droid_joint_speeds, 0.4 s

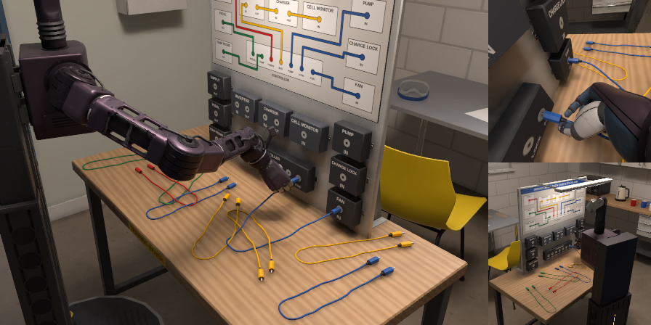R joints 59 46 -76 88 32 -64 151, 616 -236 898, 58 42 -70, 21 -90 -37, 3, tips 13 28 105, 13 52 105, 5 36 62, -8 34 55, -18 33 50. Torso joints 712. Base. Camera 47 -1300 1568, 34 83 -45, 93 -38 0

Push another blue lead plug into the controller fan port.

[0.01, -0.02, 0.01, -0.04, 0.01, 0.00, -0.02, 1.00, 0.000, 0.012, 0.000, 0.003, -0.014, 0.000, 0.000, 0.000, 0.000, 0.000, 0.000, 0.000, 0.000, 0.000, 0.000, 0.000, 0.000, 0.000, 0.000]
